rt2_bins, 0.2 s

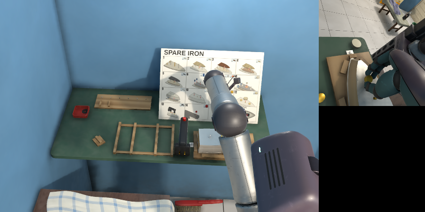R 391 -276 921, 0 -1 -100, -100 1 0, 11, tips 14 32 124, 24 58 125, 7 58 126, -10 43 55, -22 42 51. Base. Camera -202 623 2014, 56 -49 -67, -66 -75 0

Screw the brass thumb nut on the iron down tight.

0 128 128 128 130 129 126 210 128 123 128 128 131 128 128 133 128 128 128 128 128 128 128 128 128 128
